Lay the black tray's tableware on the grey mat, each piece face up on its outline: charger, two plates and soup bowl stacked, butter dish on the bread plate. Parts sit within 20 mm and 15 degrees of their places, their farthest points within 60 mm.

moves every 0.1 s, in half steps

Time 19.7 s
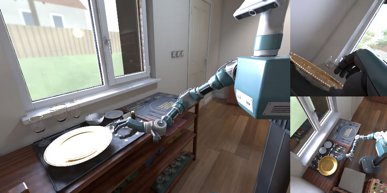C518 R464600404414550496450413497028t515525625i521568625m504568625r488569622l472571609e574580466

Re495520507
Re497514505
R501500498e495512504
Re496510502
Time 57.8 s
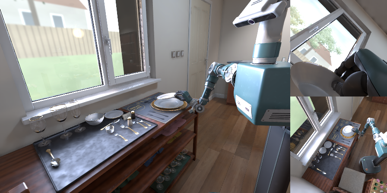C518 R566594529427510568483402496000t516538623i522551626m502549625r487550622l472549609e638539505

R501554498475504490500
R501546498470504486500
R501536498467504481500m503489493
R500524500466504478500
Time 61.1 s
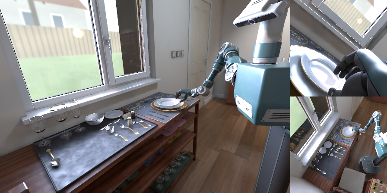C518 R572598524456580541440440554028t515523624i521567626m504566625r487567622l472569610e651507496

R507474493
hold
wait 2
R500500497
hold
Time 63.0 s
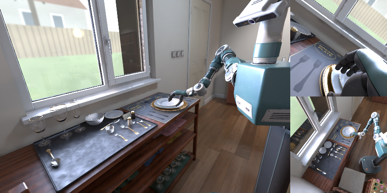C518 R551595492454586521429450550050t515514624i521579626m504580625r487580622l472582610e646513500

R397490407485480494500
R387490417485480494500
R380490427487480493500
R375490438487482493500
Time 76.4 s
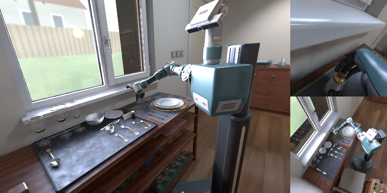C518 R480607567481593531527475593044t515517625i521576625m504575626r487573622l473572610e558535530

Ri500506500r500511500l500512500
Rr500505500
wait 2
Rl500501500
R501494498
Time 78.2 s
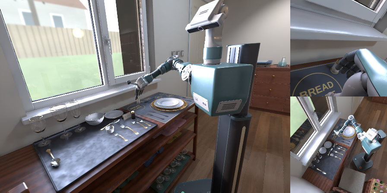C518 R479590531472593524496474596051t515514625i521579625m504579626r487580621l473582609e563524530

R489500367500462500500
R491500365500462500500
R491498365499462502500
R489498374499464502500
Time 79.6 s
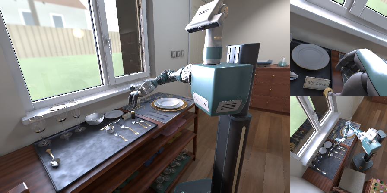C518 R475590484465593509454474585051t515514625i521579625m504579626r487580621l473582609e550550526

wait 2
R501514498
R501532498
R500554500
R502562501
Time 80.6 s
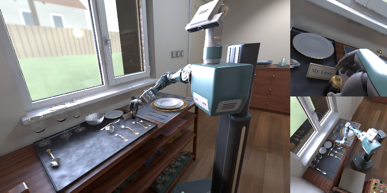C518 R474606484464593509454474585051t515514625i521579625m504579626r487580621l473582609e550555525

R502508497
hold
hold
hold
Rt500506500i500494500m500494500r500494500l500496500
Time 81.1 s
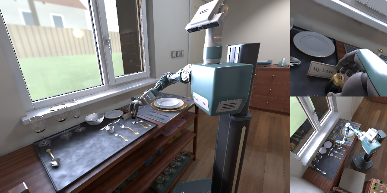C518 R474607484465593509454474585051t515514625i521579625m504579626r487580621l473582609e550556525

Rt500512500i500489500m500488500r500489500l500490500
Rt500512500i500488500m500487500r500488500l500489500
Rt500512500i500487500m500487500r500488500l500490500
Rt500510500i500494500m500494500r500495500l500490500
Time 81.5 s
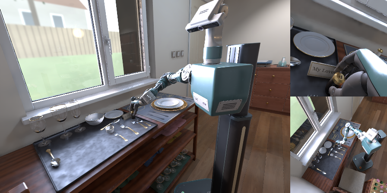C518 R474607484464593509454474585024t515526625i521565626m504565626r487565622l473569610e550556525

Rt500501500i500494500m500495500r500495500l500495500
Rt500505498i500498499m500498498r500494500l500493500
Rt501510497i500495498m501496498
Rt501516495i499494498
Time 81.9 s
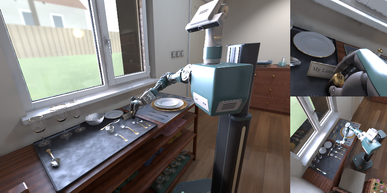C518 R474607484465593509454474585022t515527624i521564625m504564626r487559622l472562610e550556525

Rm501496498
R501496498t501515496i499493498m500494498r500499500l500498500
R501492498i500492498m500493498
R501480498t501513497
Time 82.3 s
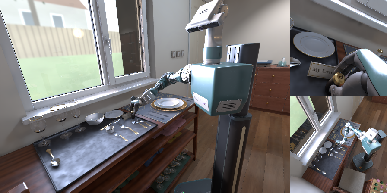C518 R474607484465593509454474585021t515528624i521564625m504564626r487558622l472560610e550555525

R503468500
R503452500
R502442497
R501442498
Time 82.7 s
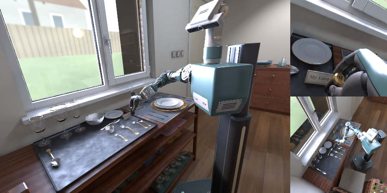C518 R475597484464593509454474585021t515528624i521563625m504564626r487558622l472559610e550552526

R501456498
R501472498
hold
hold
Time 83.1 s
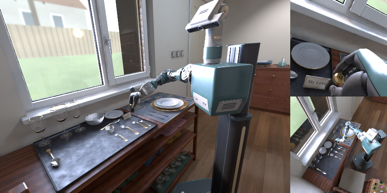C518 R474592484465593509454474585021t515528624i521563625m504564626r487558622l472559610e550550526

hold
R505498511500502500500
R509496529500504500500
R514494557500510500500
R519494580500514500500
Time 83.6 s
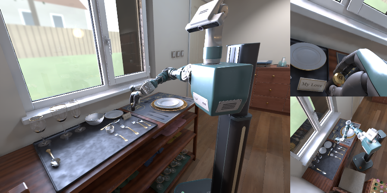C518 R476592490465593510456474586021t515528624i521563625m504564626r487558622l472559610e553543528

R523492605500518500500
R527490620500520500500
R528488626500522500500e561386494
R527488627500522500500e551410487
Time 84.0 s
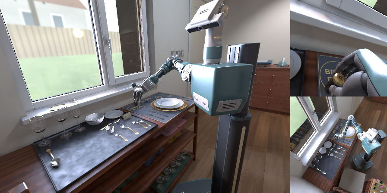C518 R480591510466593514466474591021t515528624i521563625m504564626r487558622l472559610e565520529

R527490627500522500500
R527490627500522500500
R528490626500522500500
R527490627502522501500
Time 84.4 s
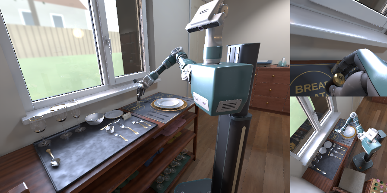C518 R485589536469593518481475595021t515528624i521563625m504564626r487558622l472559610e573507526

R527492627503522500500
R525498623501522498500t500514496
R520510613500520500500
R515528596500516500500
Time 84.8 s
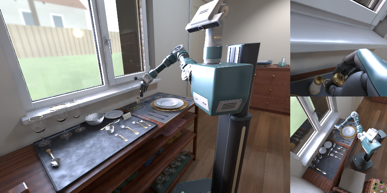C518 R490589564472593523497475597021t515528624i521563625m504564626r487558622l472559610e574505526

R505548575502512501500
R497560552
R491562530
R490554515500502500500
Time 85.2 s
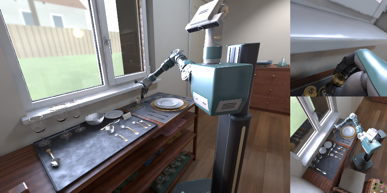C518 R490600577473593525502475597021t515528624i521563625m504564626r487558622l472559610e570514528

R495540504
R498528499
R501516498
R501510498
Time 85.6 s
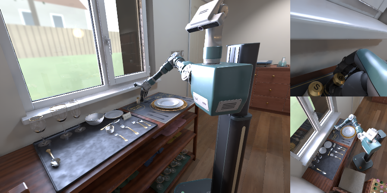C518 R489607578473593525503475597021t515528624i521563625m504564626r487558622l472559610e567519529

hold
hold
hold
R502498497t500507498i500496499m500497499
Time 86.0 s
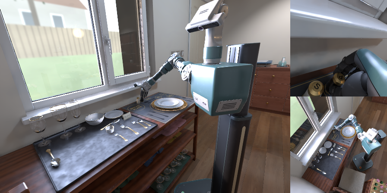C518 R489607578473593525503475597021t515528624i521563625m504564626r487558622l472559610e567519529

Rt500499500i500499500m500499500
Ri500501500m500501500r500501500l500501500
R501498498t500499500i500502500m500502500r500502500l500502500
Rt500499500i500503500m500503500r500503500l500503500
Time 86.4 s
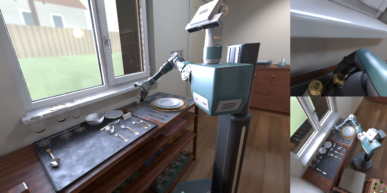C518 R489607578473593525503475597024t515526624i522565626m504565626r487559622l472560610e567519529

Rt500497500i500503500m500503500r500504500l500504500
R501496498t500492500i500508500m500508500r500513500l499512500
R501492498t500488500i500513500m500513499r500518500l498518500
R502478497t500485500i499516500m500516499r500522500l500521500
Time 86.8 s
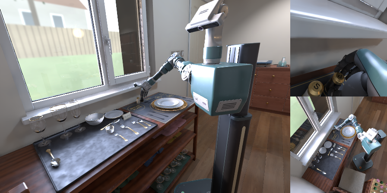C518 R489607578473593525503475597039t515519624i522573626m504574626r487571622l471572610e567519529

R505460493t500483500i499517500m500517500r501516501l501520499
R509440484501498498500t500486500i500515500m500514500r500516500l501515497
R511430471l501508498
R503430448501494498500
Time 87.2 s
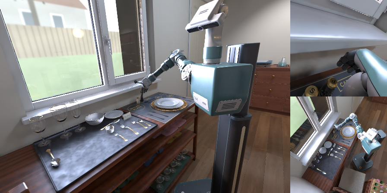C518 R490597575474593525502474597075t515502625i521592626m504592626r487592622l472593608e571512528

R492440425500488497500l501501500e517460487
R475454401500482497500l500501500e504474491
R464464386501480496500
R455468377501478496500
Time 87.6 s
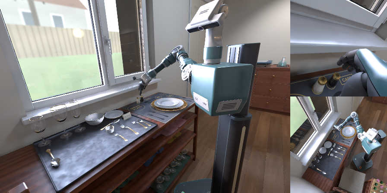C518 R486586557473594523491474596078t515501624i521593626m504593625r487593622l472594607e573506526

R452470377500476493500
R447470378502476494500
R444472379502476494500
R440472381501476496500
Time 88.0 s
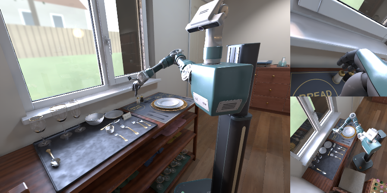C518 R476580532474595520475473593078t515501625i521593626m504593625r487593622l472594608e567513528

R437470381501476496500
R434470386501476496500
R432470392502476494500
R426472398503478495500
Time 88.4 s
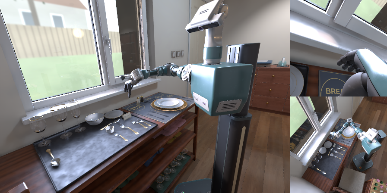C518 R463575510475595516459474587078t515501625i521593626m504593625r487593622l472594608e553542528

R418470395503476495500e382626435
R412468396505476496500
R409466400504474498500
R407468407504476498500
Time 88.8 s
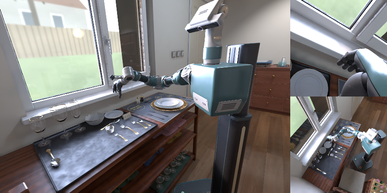C518 R446569490476596515444474579078t515501625i521593626m504593625r487593622l472594608e529562514

R404468411504476498500
R398468415505476496500
R395468420505474496500e420480423
R393468423504476498500e427470423
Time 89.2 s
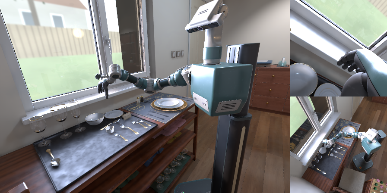C518 R425563473477596513431474567078t515501625i521593626m504593625r487593622l472594608e510561497

R392468428504476498500
R390470431504476498500
R388470433504476498500
R398472440504478501500
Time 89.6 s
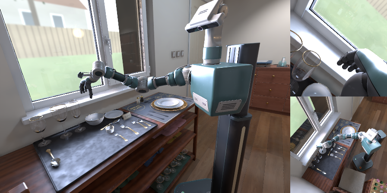C518 R403557459478597512420475554078t515501625i521593626m504593625r487593622l472594608e497553479

R411476449503482502500
R435482463502488501500
R457488477502492501500
R480494490
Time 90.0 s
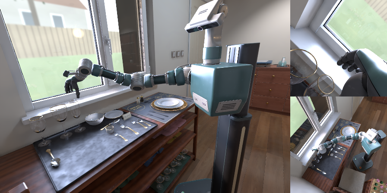C518 R388553450478597512415475545078t515501625i521593626m504593625r487593622l472594608e491545465

hold
hold
hold
hold
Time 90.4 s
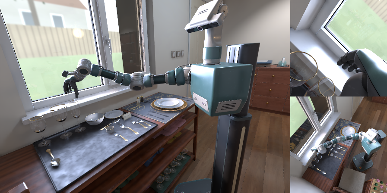C518 R387553450477597512415474545078t515501625i521593626m504593625r487593622l472594608e491544465

R501516498
R498536499
R496558502
R495566504
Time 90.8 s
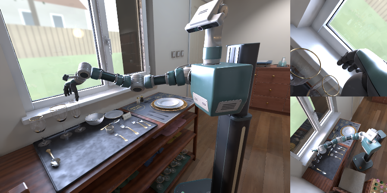C518 R386559451477597512415474545078t515501625i521593626m504593625r487593622l472594608e491548465

R495564504e505524503
R497552500
R500532500
R502520501
